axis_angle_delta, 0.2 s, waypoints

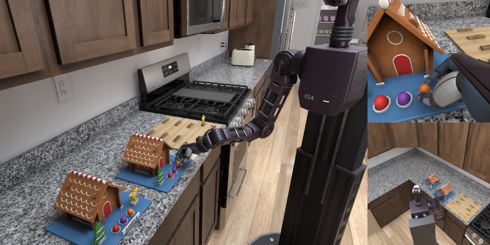R 489 -350 947, 67 0 -74, 0 -100 1, 6, tips 13 26 104, 13 52 105, 6 38 52, -9 36 47, -18 35 43. Base. Camera 995 409 1544, -53 -75 -41, -81 58 -1

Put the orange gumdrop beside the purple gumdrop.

position: -0.2 0.1 -0.6; gripper: 0.0; thumb: 0.1 1.2 -0.4; index: 0.2 -1.2 -0.4; middle: 0.0 0.0 0.0; ring: 0.0 -0.1 0.1; little: 0.1 -0.1 0.1
base: 0.0 0.1 0.0
